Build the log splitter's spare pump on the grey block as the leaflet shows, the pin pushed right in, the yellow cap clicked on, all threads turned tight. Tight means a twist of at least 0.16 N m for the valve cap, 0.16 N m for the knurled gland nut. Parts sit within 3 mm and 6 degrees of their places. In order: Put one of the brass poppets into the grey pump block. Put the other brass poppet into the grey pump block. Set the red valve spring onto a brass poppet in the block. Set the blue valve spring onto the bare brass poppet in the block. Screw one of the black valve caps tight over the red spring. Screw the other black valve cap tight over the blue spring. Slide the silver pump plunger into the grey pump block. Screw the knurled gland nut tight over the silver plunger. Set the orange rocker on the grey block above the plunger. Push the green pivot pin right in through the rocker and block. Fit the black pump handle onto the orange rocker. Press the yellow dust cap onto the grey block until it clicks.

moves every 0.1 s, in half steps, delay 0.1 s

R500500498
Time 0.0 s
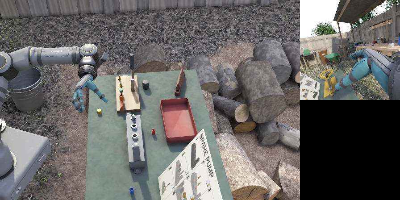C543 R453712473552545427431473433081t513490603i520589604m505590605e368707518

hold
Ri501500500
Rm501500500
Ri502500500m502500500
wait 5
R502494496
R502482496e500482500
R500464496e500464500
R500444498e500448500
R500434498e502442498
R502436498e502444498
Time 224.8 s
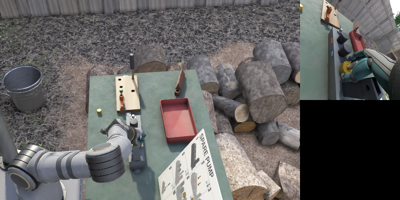C543 R485782487500600500561500579033t512515605i521561606m505561605e471693398

R501500498500510500500t501513498i499496499m500496499
R499500497500520500500t502520495i499493498m500493497e506514500
R501500498499552502500t502520495i499491498
R500500500499586502500t503520495i499490498m500491497e523532544
R500500500498610499500
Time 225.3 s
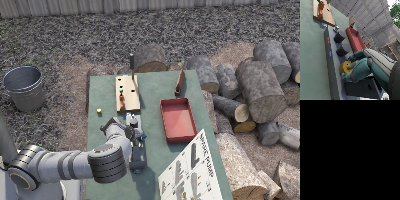C543 R485782487500600500574500567031t512517604i520561605m506560605e472695399

R500500500498622499500e525536591
R500500500499626497500
R500500500498628499500e514544601
R500500500496628498500
R498500499496620498500
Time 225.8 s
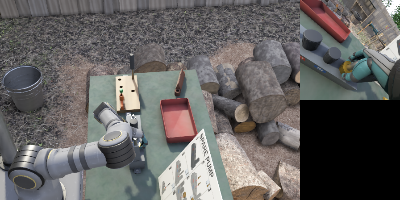C543 R485782487499600501599501487031t511517604i521560605m506560605e476702416

R498498499496586498500
R500498500498548499500
hold
hold
Rt505520495
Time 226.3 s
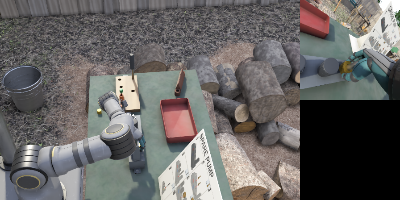C543 R485782487500600500582500443031t511517604i521560605m506560605e476707428

hold
R501500498500498500500t503510498i499495499m499495499
R501500498500494500500t499500500i500499500m500499500
R501500498502472501500t499499500i500501500m500501500
R501500498502434501500t500499500i500502500m501502500
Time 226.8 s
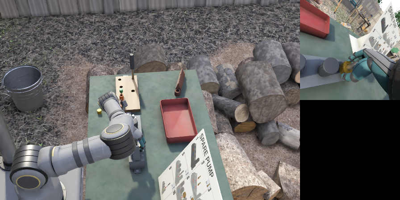C543 R485782487500600500583500444033t511516604i521561605m505561605e476707428

R501500498502398501500t500499500i500502500m500502500
R501500498502378501500e496454412
R501498498502370501500
R499498497502370501500e484462393
R499498497503368499500
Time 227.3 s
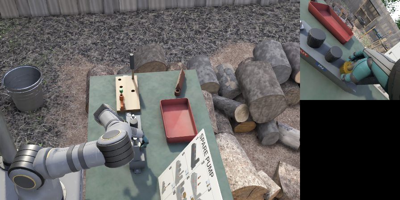C543 R485782488499600500599501515037t511514604i521563605m506563605e476700415

R499498497503368499500e472466408
R501496498503392499500
R503496499503432499500
hold
Rt501500500
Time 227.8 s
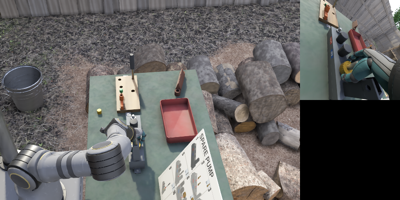C543 R485782488501600500562500579037t511514604i521563605m505563605e471692400

hold
Rt500501500
Rt501501500i499497500m500497500
R501500498i499495500m500495500
R501500498500502500500i500498500m500497500
R501500498499504502500t501507499m500499499
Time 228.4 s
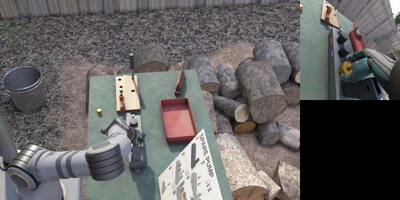C543 R485782488500600500561500580035t512514605i520561605m505561606e471692399

R499500497499506502500t501515498i499496499m500496498
R499500497500510500500t501521495i499492498m500492497
R500500500500520500500t501519496i499491498e507516503
R500500500500550500500t501519495i499490498m499490497
R501500498498586499500t501513498i499493499m499492499
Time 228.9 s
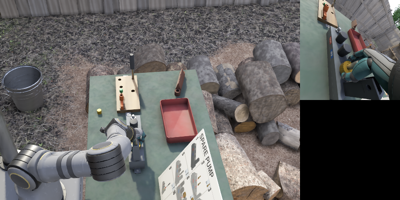C543 R485782487500600500567500574031t512517604i521560605m506561605e471693399

R501500498498612499500e526534572
R501500498498622499500t502514497m500492498
R501500498498626499500t502517496i499492498e521540595
R499500497498626499500t502519495i499492498m500491497
R499500497498626499500t502520495i498491498e507548596
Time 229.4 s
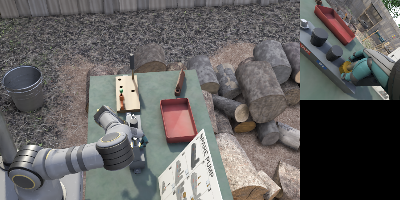C543 R485782488499600500600501504031t512516605i521559605m506560605e476699413

R499500497498620499500t503520495
R498500499498586499500
hold
R499500497498516499500t502517496i499493498m499492497
Rt503518496i499491498m499491497
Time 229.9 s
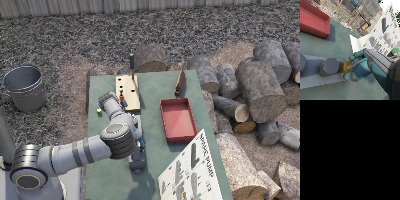C543 R485782488500600500582500443031t512517604i520560605m506560605e476707428

Rt502519495
hold
R501500498500498500500t501510498i499495499m500495499
R501500498500494500500t500499500i499500500m501500500
R501500498502472501500i500501500m500501500
R501500498502434501500t500499500i500502500m500502500e502476453
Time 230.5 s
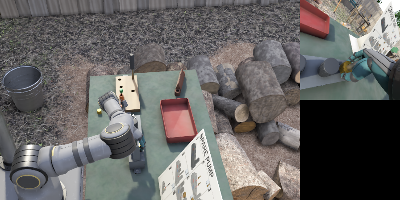C543 R485782488500600500583500444032t513516604i520561605m505561605e476707429

R501500498502398501500t500499500
R501498498502378501500i500501500m500501500e498460408
R499498497502372501500
R499498497502370501500e484464393
R499498497502368501500
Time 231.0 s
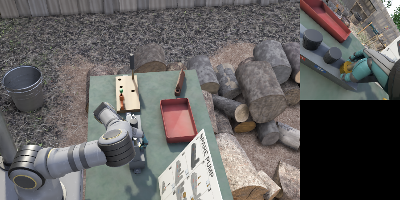C543 R485782488500600500600500506037t513514604i520563605m505563605e476700415

R501498498502368501500e472464408
R501496498503392499500t500501500m500501500
R503496499504432500500
hold
hold
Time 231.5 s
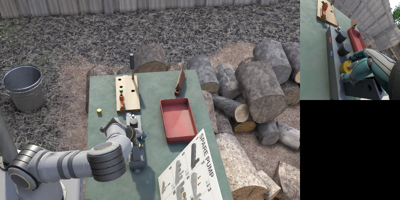C543 R485782487500600499564500577037t513514604i520563605m505564605e471693399

hold
R501498498500500500500
hold
Rt500503500i500497500m500497500
R500500500t500505500i500495500m500495500
R500500500500502500500i500495500m500495500
R500500500500504500500i500498499m500498499
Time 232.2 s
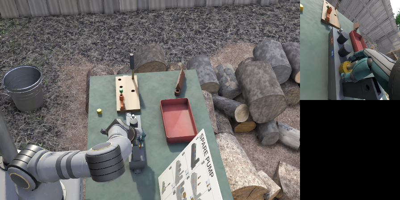C543 R485782487500600500560500580033t513516605i520561606m505561606e471693399

R501500498500506500500t500512498i499496499m500496498
R501500498500510500500t501519495i499492498m500493497
R501500498500520500500t502520495m500492497
R500500500500552500500t502520495i499490498m500490497e516524520
R500500500498586499500
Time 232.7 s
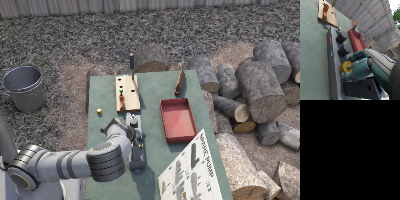C543 R485782487500600500567500574031t513518604i520561605m505561605e471693399

R500500500498612499500e527538574
R501500498498622499500
R501500498498626499500e519542599
R501500498498626499500
R501500498498626499500e506548598
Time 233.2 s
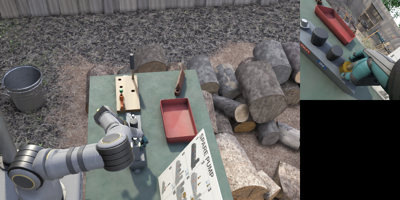C543 R485782488499600500600501505031t512517605i520560605m506561605e476700413

R499500497498620499500
R498500499498588499500
hold
hold
hold
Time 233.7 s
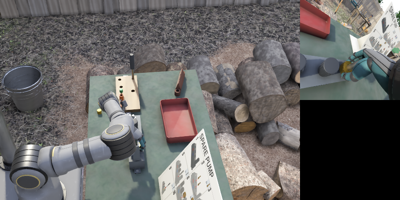C543 R485782488500600500582500443031t512517604i520560605m506561605e477707428

Rt504520495
hold
R501500498500498500500t502510498i499495499m500495499
R501500498500496500500t499500500i500499500m500499500
R501500498500472500500t499499500i500501500m500501500
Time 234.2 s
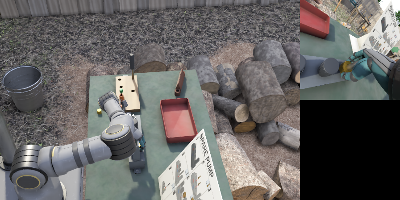C543 R485782488500600500582500443032t513517605i520561605m506561605e477707428

R501500498500434500500t499499500i500502500m500502500e503480458
R501500498500398500500t499499500i500502500m500502500
R501500498502378501500
R501498498502372501500e492458397
R499498497502370501500
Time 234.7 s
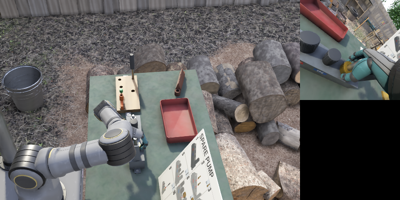C543 R485782488500600500600500496037t512514605i520563605m506564605e477703419

R499498497502368501500e477468395
R501498498502368501500
R501496498503390499500
R503496499504432500500t501500500
hold
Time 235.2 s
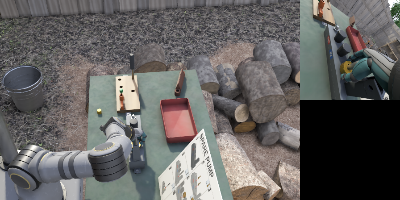C543 R485782487500600499566501575037t512514605i520563605m506564605e472695400

R503498499502492501500
Rt500501500
hold
Rt500503500i500497500m500497500
Rt500506500i500495500m500495500
R500500500500502500500t500501500i500495500m500495500
R500500500500504500500t500507499i499498500m500498499
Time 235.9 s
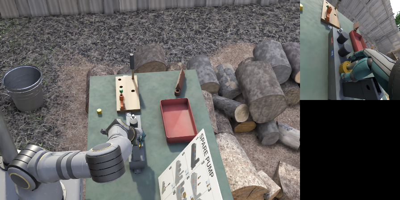C543 R485782487500600500561500580033t513516605i520561606m506561606e471693398

R500500500500506500500t501515497i499495499m499495498
R499500497500510500500t502521495i499492498m499492497e504512500
R501500498500520500500
R501500498500552500500t502521494i499490497m500490497
R500500500500586500500t502520495e522528546
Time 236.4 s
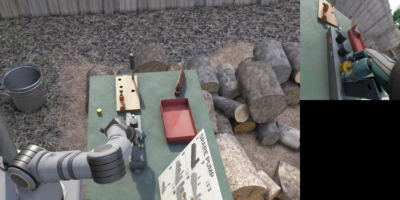C543 R485782487500600500567500574031t512518604i521561605m505561605e472694399

R500500500498610499500i498490498
R500500500498622499500t503520495e525536589
R501500498498626499500
R501500498498628499500e514546601
R501500498498626499500
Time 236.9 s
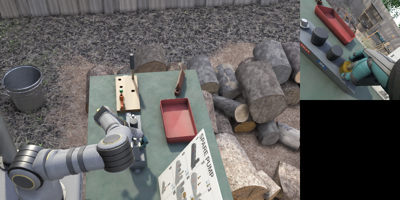C543 R485782488499600501600501505031t512517605i520560605m505560605e476701412

R498500499496620498500
R498498499498586499500
R498498499498548499500
hold
hold
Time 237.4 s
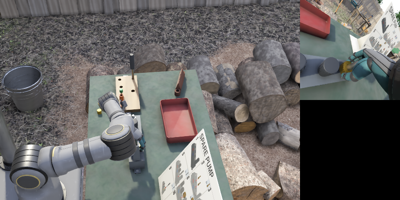C543 R485782487500600500583500443031t512517605i520560605m505560605e477708428

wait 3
R501500498500496500500t502511498i499495499m500495499
R501500498500488500500t500499500i500499500m500499500
R501500498502452501500i500501500m500501500
R503500499502416501500t500499500i500502500m500502500
R501500498502386501500t500498500i500502500m500502500
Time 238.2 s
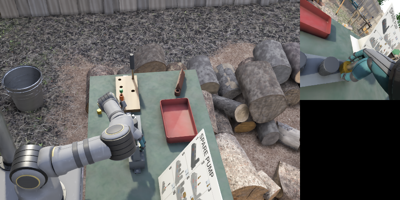C543 R485782487500600500586500450034t512516605i520562606m505561605e477707427

R501498498500374500500i500502500e493452404
R499498497500370500500
R499498497502368501500e481468396
R499498497502368501500
R501498498504376500500
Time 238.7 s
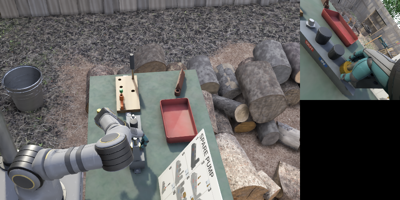C543 R485782488500600499594501533038t512514605i520564605m505563606e475697409

R501496498504410500500t500501500e478474449
R503496499
hold
R503500499500496500500
hold
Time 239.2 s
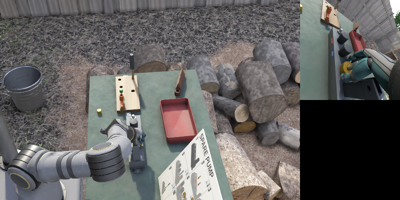C543 R485782488500600500561500579037t512514605i520564605m505563606e471693399

hold
Rt500506500i500494500m500495500
R501498498500502500500
R501498498500504500500t500502500i500499500m500499500
R501500498500506500500t501508498i499497499m500498498
R501500498500510500500t501516496i499494498m500494497
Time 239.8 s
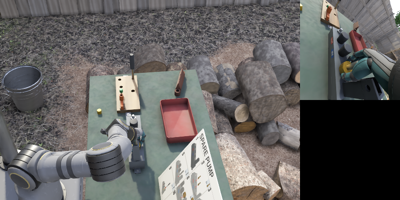C543 R485782487500600500561500579033t512516605i521561606m505561606e471693399

R500500500500520500500t502520495i498491498m500491497
R500498500500552500500m500492498
R500500500500586500500t502519495i499490498m500491498e522530546
R500500500500612500500t502514497i499493499m500494499
R500500500498622499500t502516496i499492498e525540589
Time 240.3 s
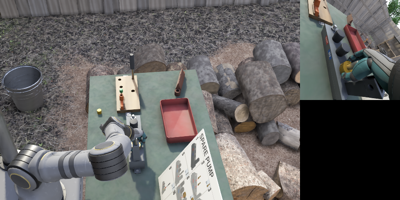C543 R485782487500600500579500561031t512517604i520561605m505560605e473695402

R501498498498626499500t503518496i499491498m500492498
R501498498498626499500t503520495m500492497
R501498498498626499500e506550600
R498498499496620498500
R498498499496588498500t504520495
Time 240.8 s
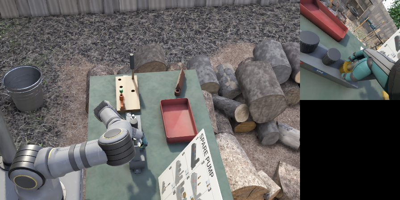C543 R485782488500600501598501478031t511517604i520560605m505560605e477703421

R498498499498548499500
hold
Rt505518496m500492498
Rt504514497i499493499m500494499
hold
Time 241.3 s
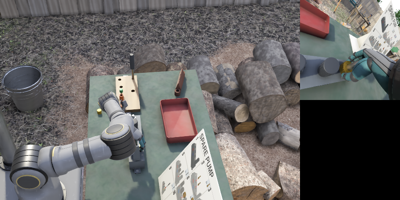C543 R485782487500600500582500443031t512517604i521561605m505560605e476708428

hold
R501500498500498500500t502510498i499494499m500495498
R503500499500488500500t501504500i500498500m500498500
R503500499502452501500t500499500i500501500m500501500
R503500499502414501500t500499500i500501500e502472444
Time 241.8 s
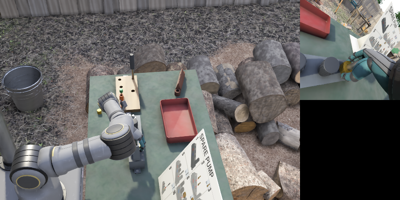C543 R485782487500600500584500446032t512516605i521562606m505561605e476707428

R501500498502386501500t500499500i500502500m500502500
R499498497500374500500t500499500
R499498497500370500500e488460395
R499498497502368501500m500501500
R499498497502368501500
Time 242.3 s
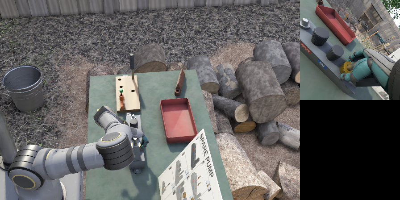C543 R485782488500600499597500524037t513514605i521564606m505563606e476699413

R501498498502376501500e472466421
R501496498503410499500
hold
R503498499t500501500i499500500
hold
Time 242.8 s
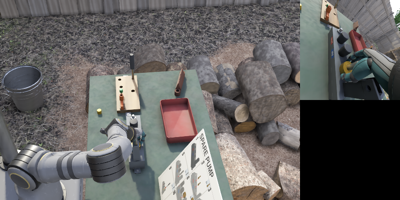C543 R485782488501600500561500579037t513514605i521564606m505564606e471693399

hold
hold
Ri500494500m500494500
R501500498500502500500
R501500498500504500500t500502500i500499500m500499500
R501500498500506500500t500510498i500498499m500498498
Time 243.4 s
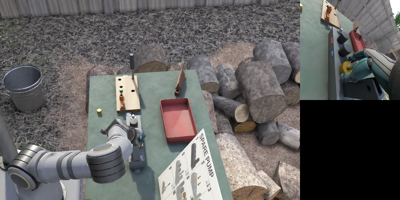C543 R485782488500600500561500579034t513514605i520561606m505560606e471694398

R499498497500510500500t501517496i499494498m500495497
R500498500500520500500t502520495i499491498m500492497
R500498500499550502500t502518496
R500500500499586502500t502519496i499490498m500490498e522528546
R500500500500612500500
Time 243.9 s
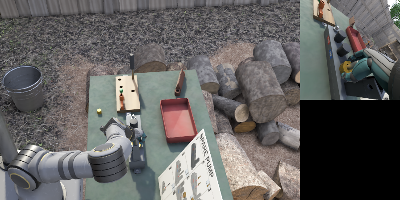C543 R485782487500600500574500567031t512517604i520561605m506560605e472695400

R501500498498622499500t503519495m499491497e525540591
R501498498499626497500
R500498500498626499500e513546603
R498498499496628498500
R498500499496620498500
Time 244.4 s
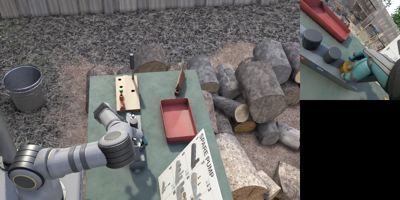C543 R485782488500600501599501487031t512516604i520560605m505559605e477702416

R498498499496586498500
R498498499498548499500
hold
hold
hold
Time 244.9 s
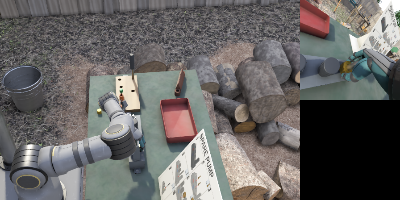C543 R485782488500600500582500443031t512517604i520560605m505560605e476708428

Rt504519496i498490498
hold
hold
hold
hold
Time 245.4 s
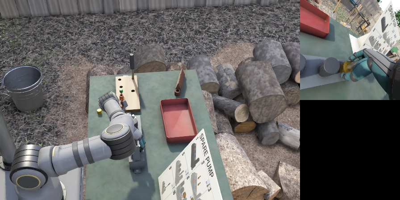C543 R485782487500600500582500443031t513517604i520561605m505560605e476708429

R500498500500496500500t501510498i500495499m500496499
R500498500500488500500t500499500i500499500m500499500
R501498498502452501500i500501500m500501500
R501498498502416501500t500498500i500501500m500501500
R501498498502386501500t500498500i500502500m500502500
R499500497500374500500e493452404
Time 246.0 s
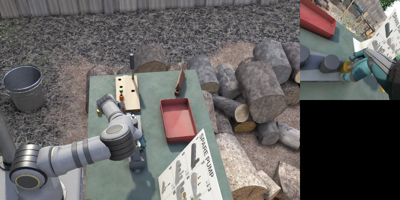C543 R485782488500600500592500462035t513515605i520563606m504562605e477705425

R499500497502370501500
R499498497502370501500e480462392
R499498497502368501500
R501496498503376499500t500501500m501500500e472466421
R503498499503410499500
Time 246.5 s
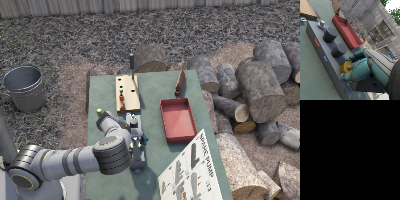C543 R485782488500600499587501550037t513514605i520564606m504563605e474696405

R503496499
hold
hold
hold
hold
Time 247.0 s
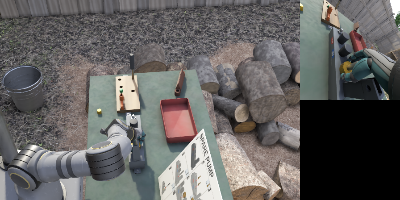C543 R485782488500600500560500580037t513515605i520564606m505563605e471692399

hold
hold
R501502498
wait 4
Rt500505500i500494500m500495500
R501498498500502500500
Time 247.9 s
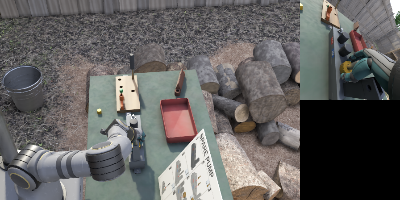C543 R485782487500600500561500579037t513515605i520564606m505563605e471692399

R501498498500504500500t500501500i500499500m500499500
R501498498500506500500t500508499i500497499m500497499
R501500498500510500500t501516496i499494498m500494497
R500500500500520500500t501520495i499491498m500491497
R500500500500550500500t501516496i499493498m499492497e514522519
